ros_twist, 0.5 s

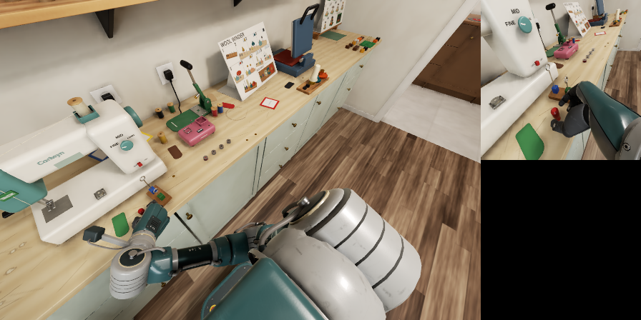R 457 55 39, 69 26 -68, 35 -94 0, 19, tips 15 23 125, 15 71 125, 6 43 74, -10 40 66, -21 39 59. Base. Camera 108 -50 573, 45 -40 -80, -66 -75 0

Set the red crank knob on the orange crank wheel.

twist: {linear: {x: 0.013, y: 0.005, z: -0.014}, angular: {x: 0.00, y: 0.00, z: 0.00}}
gripper: {position: 0.005}
thumb: {thumb_x: 0.000, thumb_y: 0.020, thumb_z: 0.000}
index: {index_x: 0.001, index_y: -0.017, index_z: 0.002}
middle: {middle_x: 0.000, middle_y: 0.000, middle_z: 0.000}
ring: {ring_x: 0.000, ring_y: 0.000, ring_z: 0.000}
little: {little_x: 0.000, little_y: 0.000, little_z: 0.000}
cmd_vel: {linear: {x: 0.000, y: 0.000}, angular: {z: 0.000}}
